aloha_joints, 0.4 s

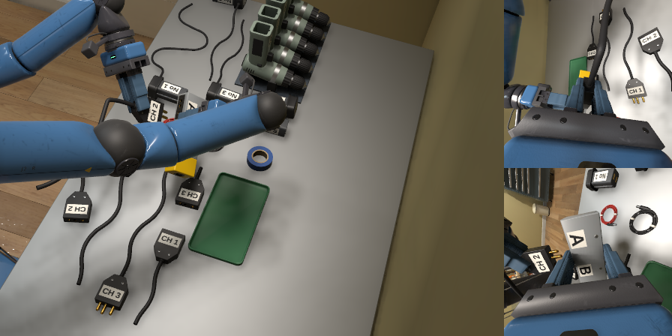R joints 2 54 31 43 -108 124, 629 -92 159, -34 66 -66, 72 -27 -64, 56. L joints -11 25 97 50 -108 52, 525 -41 227, -10 -73 -68, -36 66 -66, 19. Torso joints 677. Camera 146 -894 1273, 38 46 -80, 83 -55 8
[-0.199, 0.429, 1.687, 0.879, -1.886, 0.915, 0.20, 0.039, 0.935, 0.538, 0.751, -1.878, 2.165, 0.59, 0.677]

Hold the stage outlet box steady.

[-0.198, 0.427, 1.692, 0.881, -1.887, 0.917, 0.00, 0.039, 0.941, 0.526, 0.754, -1.879, 2.165, 0.49, 0.677]
